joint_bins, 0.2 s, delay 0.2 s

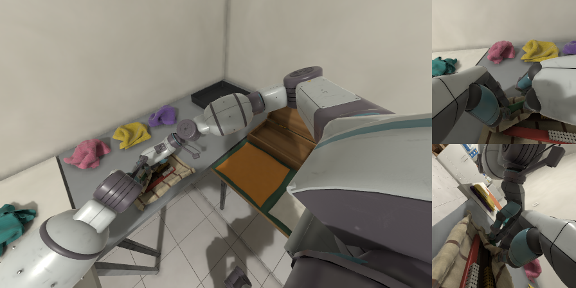R joints 96 61 -98 115 127 -12 -83, 635 -88 867, 39 38 -84, 4 90 43, 0, tips 21 47 154, 30 63 155, 6 59 154. L joints 72 32 -71 124 13 -97 109, 624 -21 848, 17 -30 -94, -88 -48 0, 6, tips 23 -46 152, 29 -69 153, 5 -77 154. Torso joints 453. Base. Head -45 48. Camera 186 -56 1408, 47 -47 -74, -71 -71 0

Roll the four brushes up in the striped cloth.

128 128 128 128 128 128 128 0 128 128 128 128 128 128 128 128 128 128 130 129 130 128 128 128 7 127 132 130 129 125 129 128 127 129 128 128 128 128 128 128
